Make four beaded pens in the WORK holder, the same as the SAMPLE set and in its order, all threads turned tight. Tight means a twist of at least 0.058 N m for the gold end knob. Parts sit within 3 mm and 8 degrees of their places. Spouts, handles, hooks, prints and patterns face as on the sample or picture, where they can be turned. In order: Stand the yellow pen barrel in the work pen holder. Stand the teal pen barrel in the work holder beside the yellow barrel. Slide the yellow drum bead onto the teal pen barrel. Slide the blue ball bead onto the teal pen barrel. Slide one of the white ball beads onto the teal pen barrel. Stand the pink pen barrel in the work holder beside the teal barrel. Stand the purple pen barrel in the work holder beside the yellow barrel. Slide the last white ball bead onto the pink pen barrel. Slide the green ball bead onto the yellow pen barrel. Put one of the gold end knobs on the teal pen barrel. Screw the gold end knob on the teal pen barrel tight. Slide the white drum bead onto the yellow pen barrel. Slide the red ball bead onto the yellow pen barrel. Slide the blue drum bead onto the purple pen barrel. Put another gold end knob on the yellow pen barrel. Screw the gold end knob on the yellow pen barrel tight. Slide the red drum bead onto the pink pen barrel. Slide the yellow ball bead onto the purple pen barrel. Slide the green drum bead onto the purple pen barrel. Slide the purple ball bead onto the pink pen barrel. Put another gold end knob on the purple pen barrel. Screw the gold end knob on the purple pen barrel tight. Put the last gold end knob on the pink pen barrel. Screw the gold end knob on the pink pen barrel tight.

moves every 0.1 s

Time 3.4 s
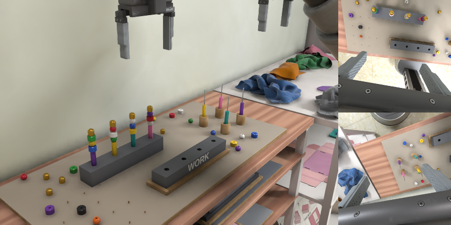C523 R576551511500600500426500433110e642459507 L487553442500600500574500567110e513477385

hold
B505500505
B518500517
B532501531
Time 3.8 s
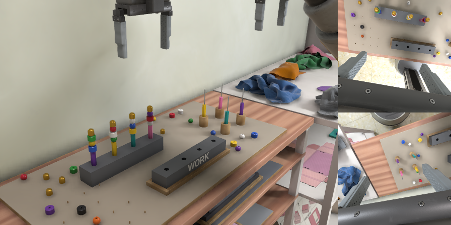C523 R571550512499600501428500431110e638459509 L485551440499600500572500570110e511477384

L495503502 B537501536
B530501529
R499500499 B516500515
hold
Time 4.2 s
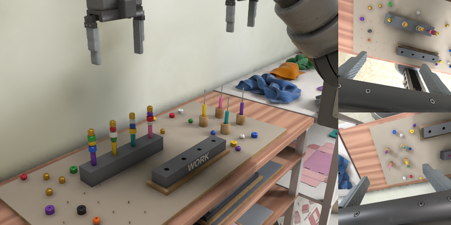C523 R553552516501600500433500426110e622459517 L472554437501600500567500575110e506478382

hold
hold
R500500501
L494504504
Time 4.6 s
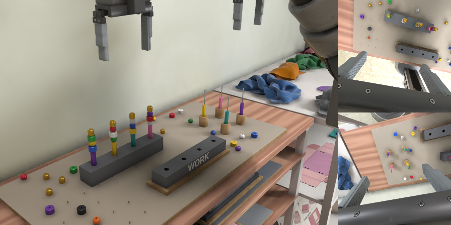C523 R557551514500600500433500426110e623459517 L476552436500600500567500574110e506477382

hold
hold
hold
hold
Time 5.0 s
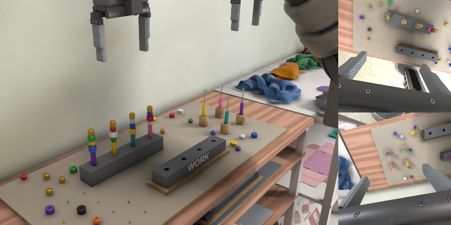C523 R557551514500600500433500426110e622459517 L475552437500600500567500574110e506477382

hold
R501507509500503500460
R505514517500506500460e500507519
R511521526500509500460e500511530
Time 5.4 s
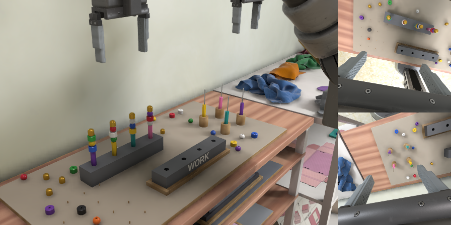C523 R558555519500600500429500430083e623460521 L474553436500600500567500574110e506477382

R515526533500512500460e501516538
R516530538500514500460e503519541
R515533541500515500462e504524543
R515534541500515500500e505530547
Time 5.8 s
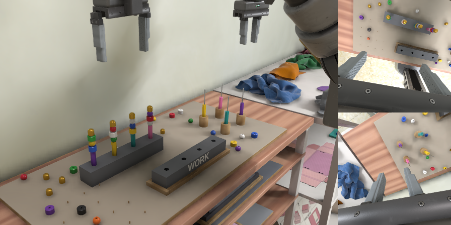C523 R565568536500600500416500446032e624468538 L475552437500600500567500574110e506477382

R516534540500515500500e507533547
R517534540500515500500e508535545
R516534540500515500500e510536541
R514532536500514500500e510534534
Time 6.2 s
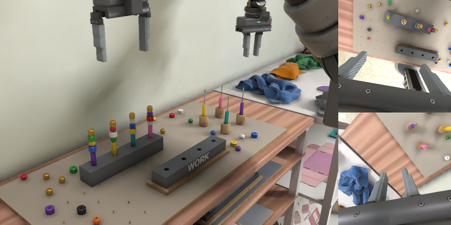C523 R573583552500600499406500466030e629483557 L475552437500600500567500574110e506477382

R512529531501513500500e508528525
R509522522501509500500e506523519
R506516513501506500500e504520515
R502508506500503500500e502512508
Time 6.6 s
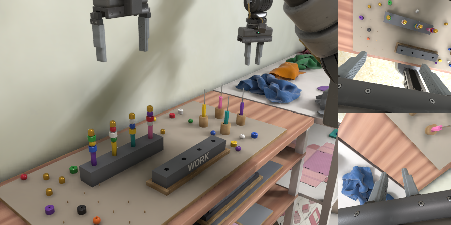C523 R576592561500600500402500478030e632494567 L475552437500600500567500574110e506477382

Re500504502
R500500500
hold
hold
L500499499
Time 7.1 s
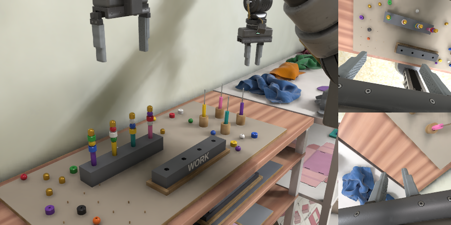C523 R576592561500600500402500478030e632495567 L475552437500600500567500574110e506477382

L499498496
L497497491501499501500
L496496486502498501500
L495495480503498501500
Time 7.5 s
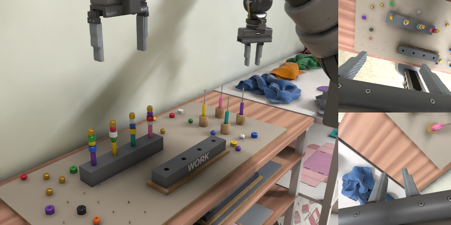C523 R576592561500600500402500478030e632495567 L474551433499600501566499575110e507478379

L494495476503498501500e507500475
L494495473503497502500e509500473
L494496470504497502500e510503469
L495498467505497501500e510506464
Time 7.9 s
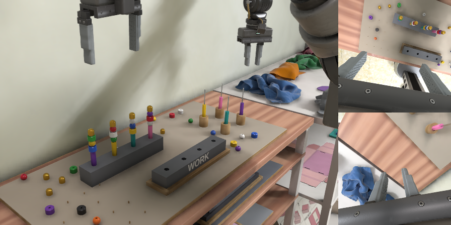C523 R576592561500600500402500478030e632495567 L471549422497600507563497578110e510478366

L497500465506498500500e510510461
L498504464507498500500e511514459
L500508465507498500500e511519458
L502511468508499500500e511523459
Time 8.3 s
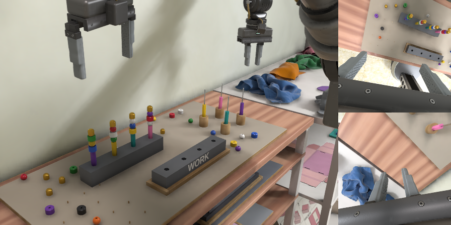C523 R576592561500600500402500478030e632495567 L469551407497598517560488579110e514484349

L505516472509501499500e510528460
L506520477510502499500e508534462
L508524484510503498500e505538466
L510528492511505498500e503541471
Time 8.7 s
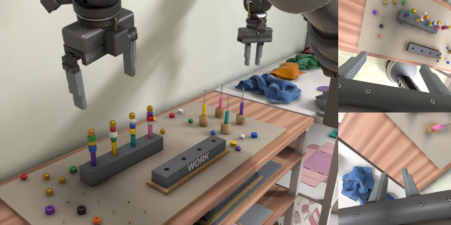C523 R576592561500600500402500478030e632495567 L471559397499595532562475575110e517499332

R500500500 L512530502511508498500
L513529511512510499500
L514529520512511499500
L516527529512513499500
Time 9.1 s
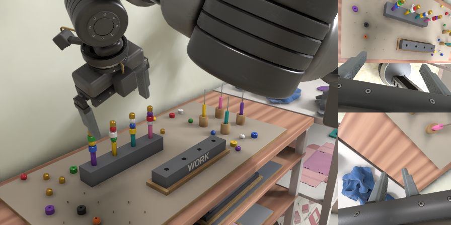C523 R576592561500600500402500478030e632495567 L477572401507588548571462560110e515520324

L518524537512516500500e485545503
L520519544512518502500e480546511
L521514549511519503500e477543518
L523509551511520504500e475537524
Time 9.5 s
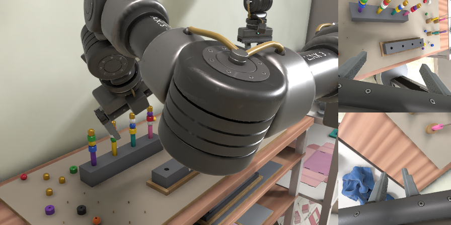C523 R576592561500600500402500478030e632495567 L486581419520578559583455532110e507540328

L525504553510521505500e473529531
L527500552509522506500e474522535
L530495552508523508500e475513538
L531493548507522509500e475506540
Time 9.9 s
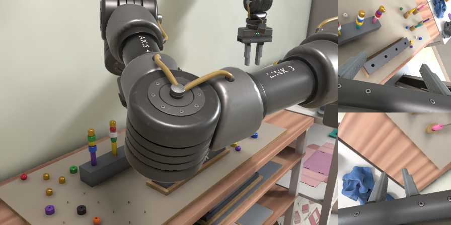C523 R576592561500600500402500478030e632495567 L498581441533573560592460497110e496549344

L531491544507522510500e476502542
L531490539506521510500e478496542
L530489535505521511500e481489541
L529490530504520511500e484485539
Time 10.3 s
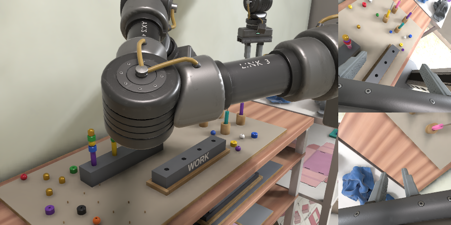C523 R576592561500600500402500478030e632495567 L512577458541573555590477464110e487548362

L527491525503518511500e488484536
L525492521502517512500e490482536
L522493517501515511500e491479532
L520494513501514510500e495480528
